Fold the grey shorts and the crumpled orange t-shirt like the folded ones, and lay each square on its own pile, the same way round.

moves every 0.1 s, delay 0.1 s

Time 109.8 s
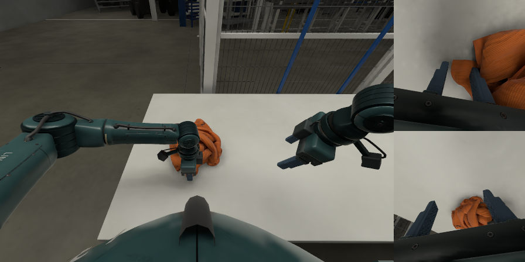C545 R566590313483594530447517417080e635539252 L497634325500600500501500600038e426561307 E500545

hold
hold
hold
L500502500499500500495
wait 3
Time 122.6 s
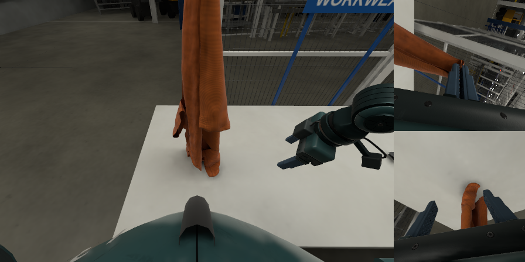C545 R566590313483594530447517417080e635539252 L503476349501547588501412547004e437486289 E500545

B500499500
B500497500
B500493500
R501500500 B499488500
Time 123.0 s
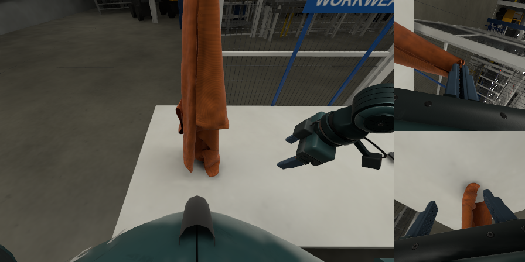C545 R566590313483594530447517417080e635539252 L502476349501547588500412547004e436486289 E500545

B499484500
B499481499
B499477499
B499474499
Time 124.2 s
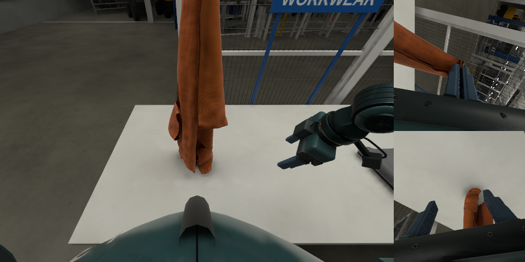C545 R566590313483594530447517417080e633539252 L502476349501547588500412547004e434486290 E500545

B499463500
B498464499
B498466499
B499467499
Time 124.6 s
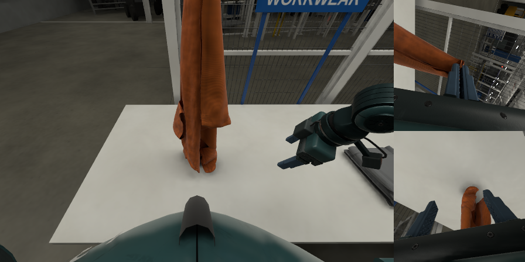C545 R566590313483594530447517417080e633539252 L503476349501547588501412547004e434486289 E500545

B499470499
B499472499
B499475500
B499479500
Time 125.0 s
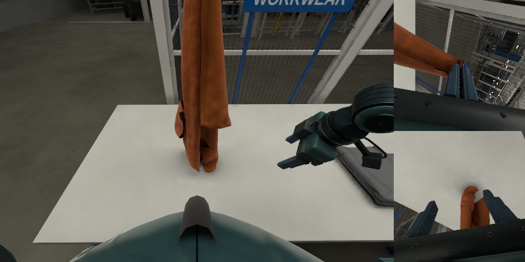C545 R566590313483594530447517417080e633539251 L502476349501547588501412547004e435486289 E500545

B499483500
B499486500
B499490500
B500494499
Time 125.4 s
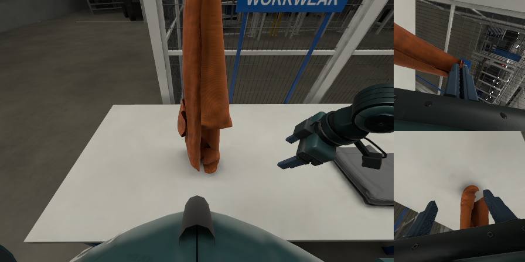C545 R566590313483594530447517417080e634539251 L502476349501547588501412547004e436486289 E500545

hold
hold
hold
hold
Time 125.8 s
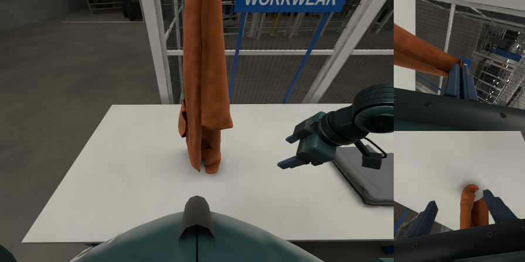C545 R566590313483594530447517417080e635539251 L502476349501547588500412547004e437486289 E500545

hold
hold
hold
hold
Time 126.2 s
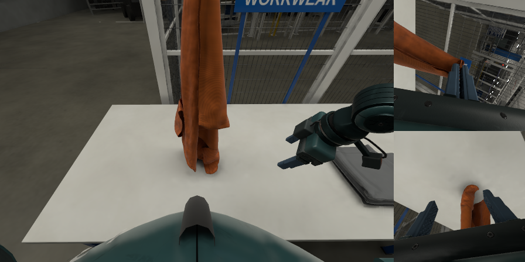C545 R566590313483594530447517417080e635539251 L502476349501547588500412547004e437486289 E500545

hold
hold
hold
E500492
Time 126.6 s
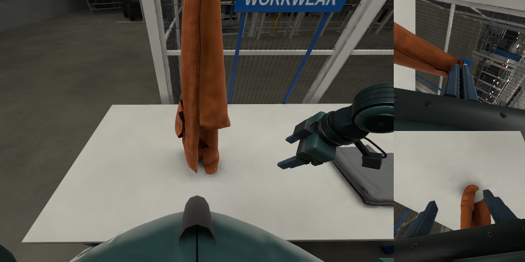C545 R566590313483594530447517417080e635539251 L502476349501547588500412547004e437486289 E500545

E500471
E500447
E500434
E500444
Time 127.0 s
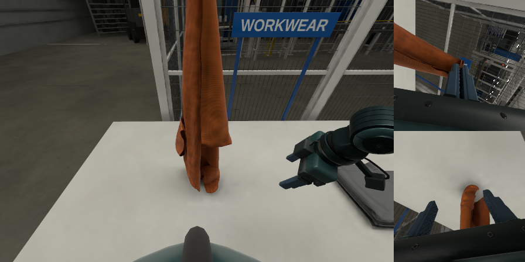C537 R566593312483594530447517417080e635542250 L503479347501547588501412547004e437489288 E500537

hold
hold
hold
hold
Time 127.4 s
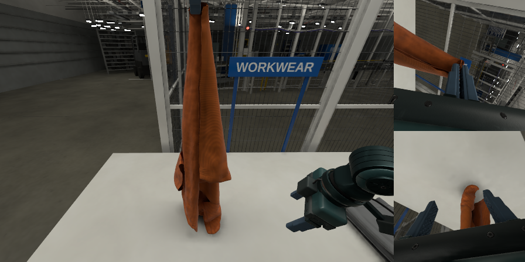C528 R566596311483594530447517417080e635545249 L503483347501547588501412547004e437493288 E500528

hold
hold
hold
hold
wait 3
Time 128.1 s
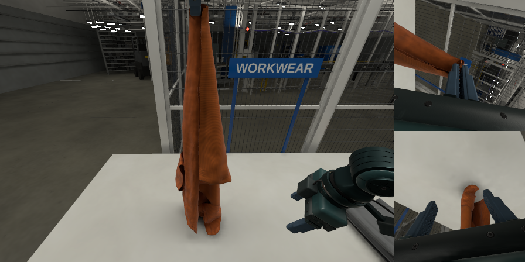C528 R566596311483594530447517417080e635545249 L503483347501547588501412547004e437493288 E500528

hold
hold
hold
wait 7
R496502501501500504500
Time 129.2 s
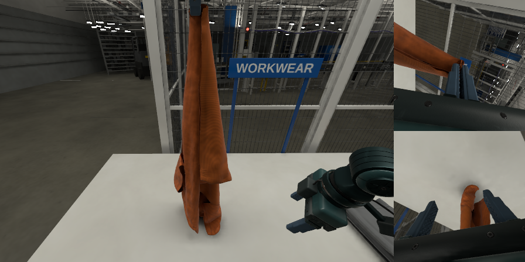C528 R566596311483594530447517417080e635545249 L503483347501547588501412547004e437493288 E500528

R492504503503501508497
R491504503504501509500
R491504503504501510500
R490504503503501511500
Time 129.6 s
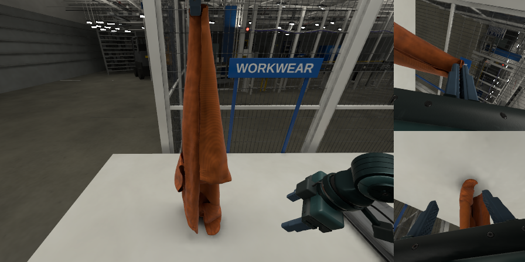C528 R563598312475591534445515418077e636546247 L503483347502547588501412547004e437493288 E500528

R489504504503501511496
R489504504504501511500
R489505504505501512500
R488505504505501513500
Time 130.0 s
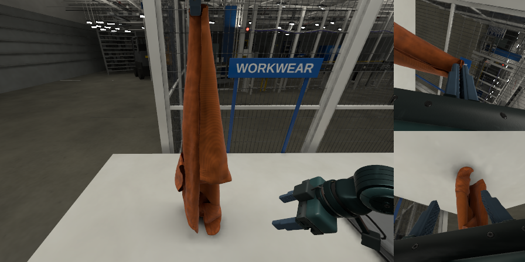C528 R558600314461583539441510420073e636548243 L503483347502547588501412547004e437493287 E500528

R487505504505501514496
R487505505505502514500
R487505505505502514497
R486505505505501515500
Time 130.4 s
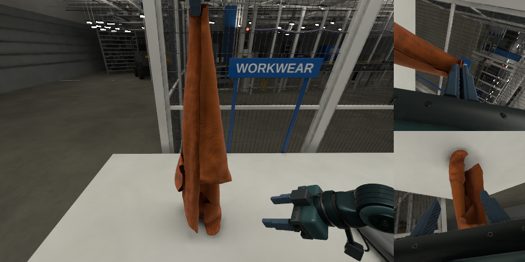C528 R553602316446570546438504422069e637549241 L503483347501547588501412547004e437493288 E500528

R486505506506501516500
R486505506506502517500
R486504505506502516495
R489503503505501513500
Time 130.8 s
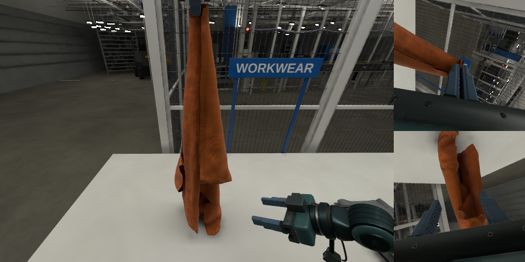C528 R547605319433551553436496423066e636551242 L503483347501547588501412547004e437493288 E500528

R493502502503501509500
R493501501502501507500
R494502501502501506500
R495502502503501506500e498520495 Le499500500
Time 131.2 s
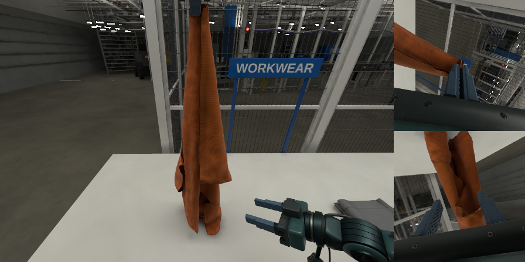C528 R543606320426537556436490423061e636556244 L503483347502547588501412547004e437493288 E500528

R493502502503501508497e496526493 Le499500500
R492504503504501511500e494532492
R491504505505502513500
R490505505505502515500
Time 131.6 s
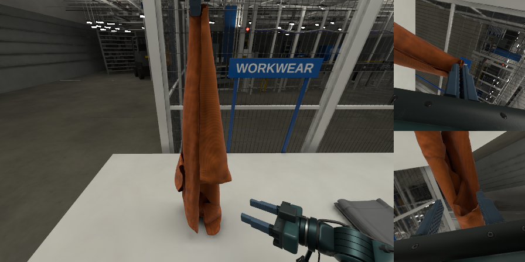C528 R539607321423524559437486424058e634567241 L503483347502547588501412547004e437493288 E500528

R489505505505502516495
R489505504505502515500
R489504504506502515500
R490504504506502514500
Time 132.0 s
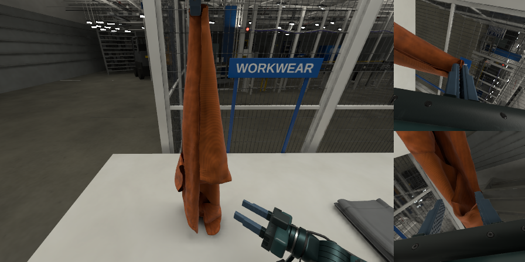C528 R535608323422504562439478424053e628582240 L503483347501547588501412547004e437493287 E500528

R490504503505501513496
R491503503504501513500
R492503503504501512500
R492504503504501511500
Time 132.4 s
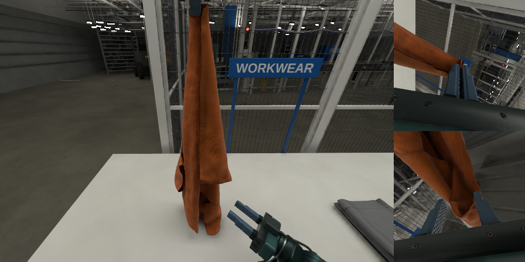C528 R530610325425480563443471423049e621594240 L503483347501547588501412547004e437493287 E500528

R492503503504501511497
R493503503503501510500
R494503502503501510500
R494503502503501510500
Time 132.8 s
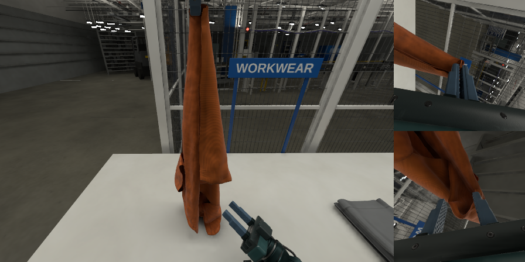C528 R527612326431464563447467422046e613602242 L503483347501547588501412547004e437493287 E500528

R495503502503501508500
R497502501502501504500
hold
hold
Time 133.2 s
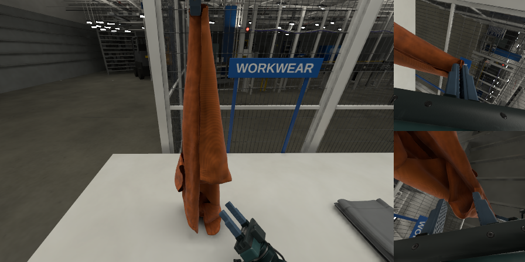C528 R525613327436454562450464421046e607607243 L503483347501547588501412547004e437493287 E500528

R500500500500500501500
R499499500502498503500
R498497499504496506497
R497495499505495508500
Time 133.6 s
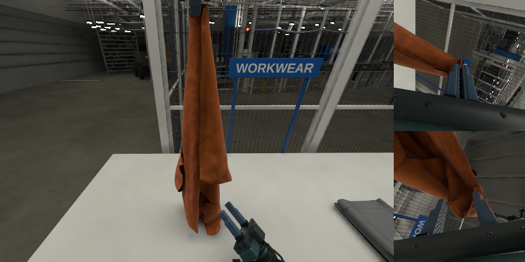C528 R524613327437452561451464421046e606608244 L503483347501547588501412547004e437493288 E500528

R497494499506495508500
R496493499507494509500
R496491500507493510500
R495489501507492511500
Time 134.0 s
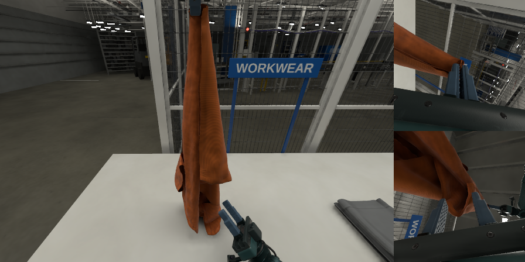C528 R523611327439441552461466415043e601610249 L503483347501547588501412547004e437493288 E500528

R494488501508492512500
R494487501508493512500
R493487501508493511500
R492487504505496507500
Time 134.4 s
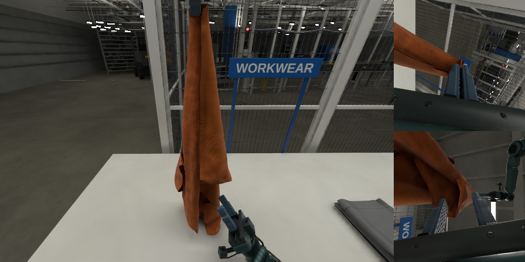C528 R521605327446423536478472407043e593612257 L503483347501547588501412547004e437493287 E500528

R492486506
R492486508
R492487508
R492487508
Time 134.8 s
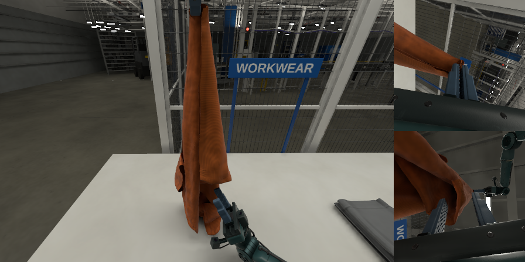C528 R518600329450419530484475405043e589612261 L503483347501547588501412547004e437493287 E500528

R493488508
R497493504
R499498501
hold
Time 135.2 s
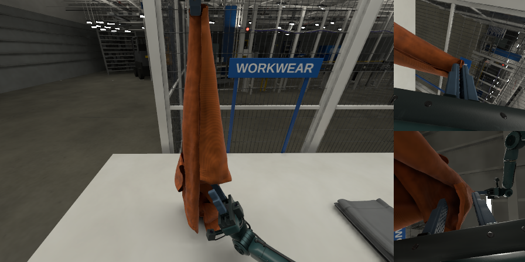C528 R514594333450419530483475405043e588612263 L503483347501547588501412547004e437493287 E500528

hold
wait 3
R498496501
R495492502
R493489504
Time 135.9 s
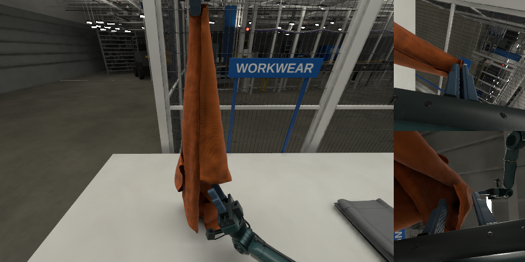C528 R514593333450419530483475405043e587612263 L503483347501547588501412547004e437493288 E500528

R492488505
R492488504
R492488503
R493489503
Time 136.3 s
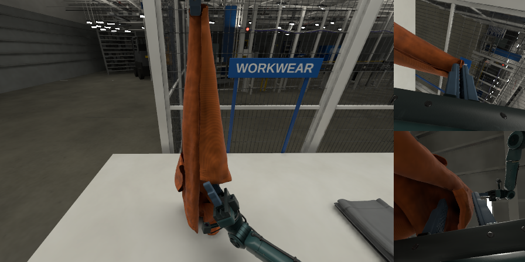C528 R510588335450419530483475405043e586611265 L503483347501547588501412547004e437493287 E500528

R494491503
hold
R499499500
R500500500
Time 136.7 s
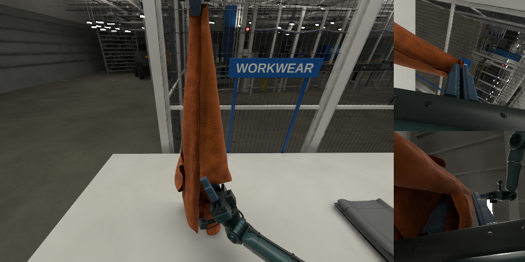C528 R508585336450419530483475405043e585611266 L503483347501547588501412547004e437493287 E500528

hold
R500500500500500500460
R500500500500500500460
R500500500500500500460
hold
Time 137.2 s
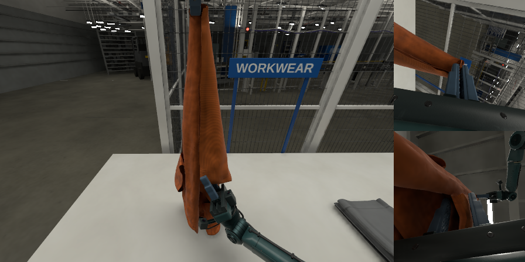C528 R508585336450419530483475405027e585611266 L503483347501547588501412547004e437493287 E500528

hold
hold
hold
hold
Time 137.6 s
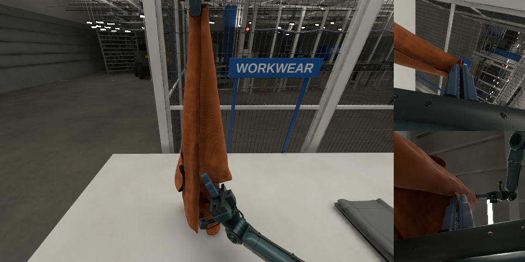C528 R508585336450419530483475405002e585611266 L503483347501547588501412547004e437493288 E500528

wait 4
R505497497496500500500 L498500500
R510495495492499499500 L495501500499501499500
R512494494490499499500e523496487 L494501500
R511494495490500499500 L494501500499500499500
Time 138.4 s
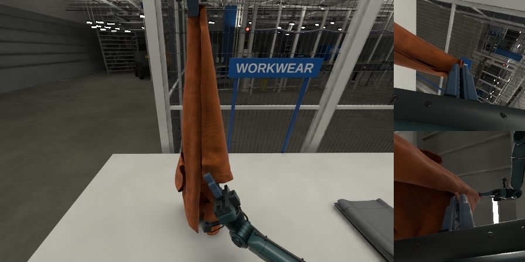C528 R511584334449422536484467407002e589611263 L501483347503548588500412548004e435493288 E500528

R511494497490500499500 L494501501499500499500
R512494498490500499500 L494500501499501499500
R512494499490500499500 L494500502499501499500
R512493500490500500500 L495501502499501499500
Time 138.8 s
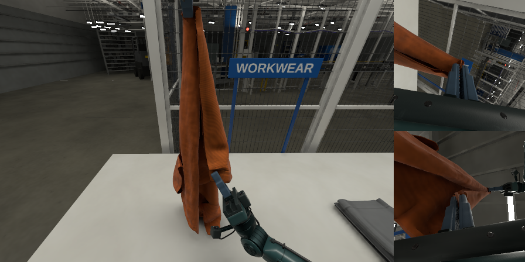C528 R516581333448429548483453413002e598609257 L499484347504549587499413549004e433494288 E500528

R512494502489499500500 L494501502499501499500
R512494504489499501500 L493501503499501499500
R512493505489500501500 L494501504498500499500
R512494506488500501500 L494502505498500499500
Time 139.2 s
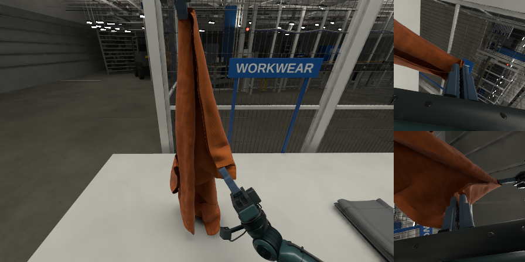C528 R521578334448438559484439422002e604607252 L496484348506551586499414551004e430495289 E500528

R513493507487499501500 L493502506499501499500
R513493507487499502500 L492501506499501499500
R513492509487499502500 L492501507499501499500
R513491512487500503500 L493501508499501499500
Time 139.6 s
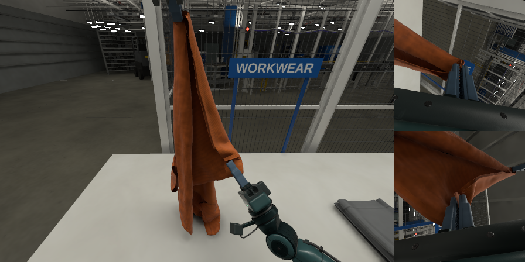C528 R527575337449449569487425435002e608605247 L493485351507553584498416554004e428497289 E500528

R513490515487500504500 L492501509498500499500
R512490516487499504500e489510495 L492501510498500499500
R509489513490498504500e507492509 L493501508499501499500
R508491511491499503500e526472520 L495501507499501499500
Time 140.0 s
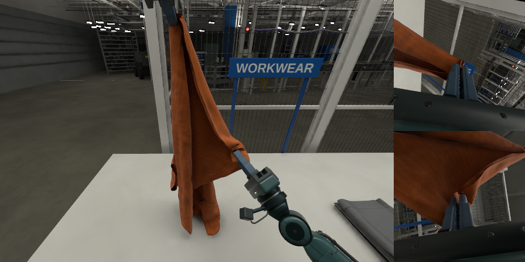C528 R532570343450461577492413451002e606608244 L489486355509556583497417556004e427498290 E500528

R509495511490500502500e527469519 L496501506
R510494513489499503500e522471517 L495501507499500499500
R510490515487498505500 L492501509499501498500
R511488517485498506500 L491501510498501498500
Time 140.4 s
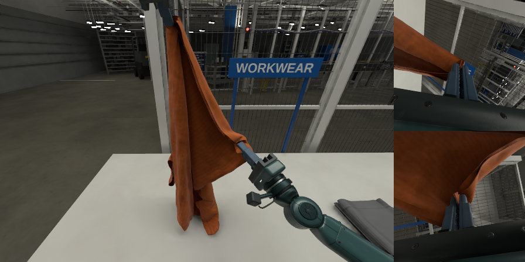C528 R535567348450469581496408462002e616596252 L487486358510557582497418557004e426500291 E500528

R512487517484498507500 L491501511498501499500
R512486515484498507500 L492501510498501499500
R511485514484498507500e515458512 L491502509498501498500
R509486511486497507500e513458509 L491502507
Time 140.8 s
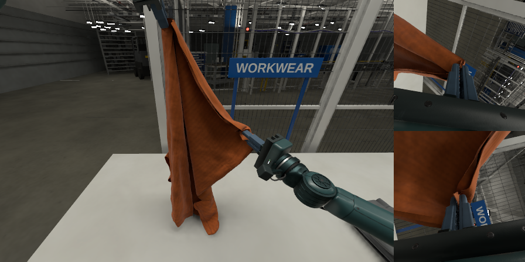C528 R541561356450484585508401486002e624579259 L483487363513559579496420560004e425501292 E500528

R507488508488497506500e511459506 L492501505499501499500
R505489505490498505500e509460505 L495501503
R505490505492499504500e506460504 L496501503499500499500
R506490504492498504500e504459502 L495501503499500499500
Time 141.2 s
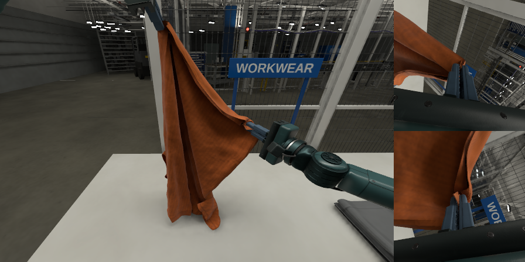C528 R544556359449495586517401504002e629561263 L480488365515561578496421562004e423503292 E500528

R506489503491497505500e504459500 L494500502499501499500
R505489503491498505500e501461498 L494501502498501499500
R505488503491498505500e499463498 L494501502
R507486503489497506500e498462495 L494501502499500499500
